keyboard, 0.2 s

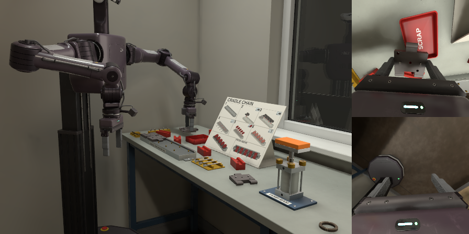R -237 333 1207, -1 100 0, -21 0 -98, 110. L 78 388 1861, -1 100 1, 22 1 -97, 84. Base. Camera 471, 0 17 98, 100 0 0

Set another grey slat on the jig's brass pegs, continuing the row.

L> a21 s24 e12 x10
